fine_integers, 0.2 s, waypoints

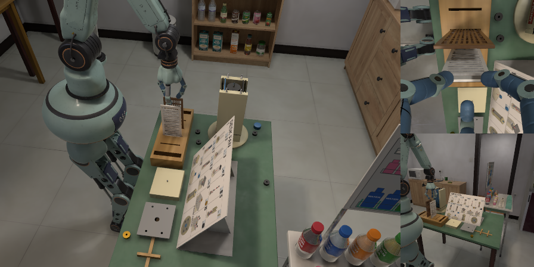R 318 -2 271, 1 0 -100, 87 -50 0, 38, tips 0 -27 147, 23 14 146, -24 14 146. Base. Camera 542 -928 1041, -8 69 -72, 99 14 3
31778,-173,27093,27192,15696,94,3848,0,-2723,14692,2347,1365,14642,-2368,1366,14638,0,0,0

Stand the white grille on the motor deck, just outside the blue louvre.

31694,-178,27158,27204,15663,96,3889,0,-2729,14691,2354,1377,14638,-2354,1365,14643,-10,5,2
